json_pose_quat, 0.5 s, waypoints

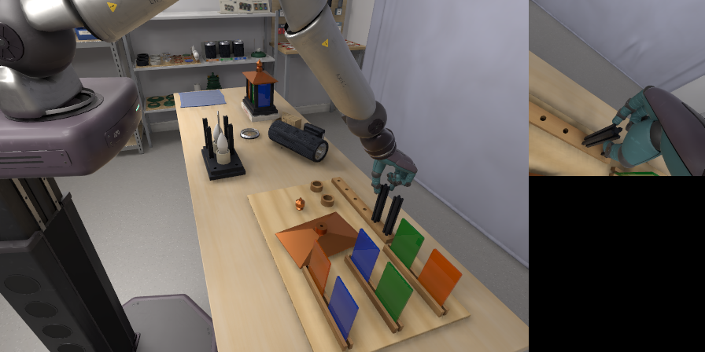R 721 79 140, 0 0 -100, 98 22 0, 15, tips 15 26 125, 15 67 126, 6 44 75, -10 40 66, -21 39 59. Base. Camera 367 -487 578, 7 82 -56, 100 -8 1
{"arm": {"position": [0.721, 0.079, 0.140], "rotation": [0.000, -0.624, -0.782, -0.001], "gripper": 0.015, "thumb": [0.015, 0.026, 0.125], "index": [0.015, 0.067, 0.126], "middle": [0.006, 0.044, 0.075], "ring": [-0.010, 0.040, 0.066], "little": [-0.021, 0.039, 0.059]}, "base": [0.000, 0.000, 0.000]}

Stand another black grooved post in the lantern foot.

{"arm": {"position": [0.722, 0.080, 0.131], "rotation": [-0.001, -0.619, -0.785, -0.001], "gripper": 0.006, "thumb": [0.015, 0.032, 0.125], "index": [0.015, 0.061, 0.126], "ring": [-0.010, 0.040, 0.065], "little": [-0.021, 0.039, 0.058]}, "base": [-0.001, 0.000, 0.000]}
